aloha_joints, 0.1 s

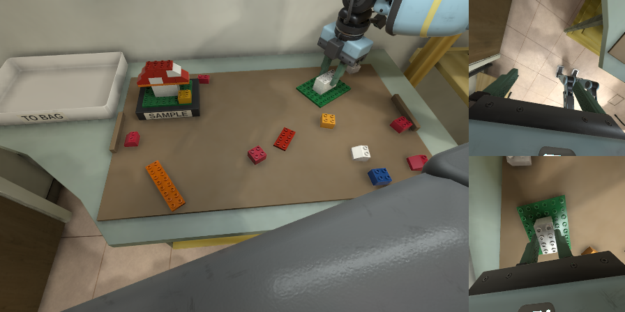R joints 128 55 -110 75 -82 78 -87, 580 -442 51, 1 0 -100, -96 -26 -1, 30. L joints 28 99 8 137 101 -88 47, 330 375 137, 0 0 -100, 0 -100 0, 110. Torso joints 365. Base. Head -20 58. Camera 190 -22 452, 50 -18 -85, -34 -94 0
[0.493, 1.728, 0.143, 2.387, 1.761, -1.533, 0.828, 1.00, 2.231, 0.961, -1.913, 1.305, -1.438, 1.361, -1.520, 0.28, 0.365, 0.000, 0.000, 0.000, -0.349, 1.013]

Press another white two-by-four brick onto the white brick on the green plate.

[0.499, 1.727, 0.144, 2.386, 1.765, -1.537, 0.827, 1.00, 2.267, 0.963, -1.951, 1.320, -1.416, 1.354, -1.515, 0.00, 0.363, 0.000, 0.000, 0.001, -0.349, 1.013]
